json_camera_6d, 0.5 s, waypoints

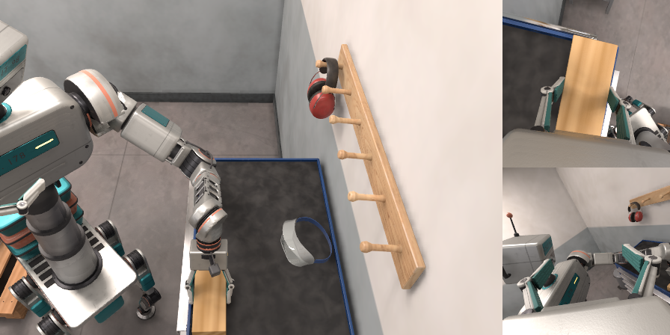R -456 -10 755, 35 -63 69, 87 49 1, 144. L -116 365 1141, -3 90 44, -100 0 -5, 89. Camera 1133, 4 -67 -74
{"right": {"position": [-0.456, -0.010, 0.755], "rotation": [0.341, -0.600, -0.723, 0.874, 0.486, 0.008], "gripper": 0.144}, "left": {"position": [-0.116, 0.365, 1.141], "rotation": [0.048, 0.438, -0.898, -0.999, -0.001, -0.055], "gripper": 0.089}}

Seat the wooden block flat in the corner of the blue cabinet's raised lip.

{"right": {"position": [-0.457, -0.010, 0.755], "rotation": [0.341, -0.600, -0.723, 0.874, 0.486, 0.009], "gripper": 0.144}, "left": {"position": [-0.122, 0.373, 1.143], "rotation": [0.048, 0.436, -0.899, -0.999, 0.000, -0.054], "gripper": 0.080}}
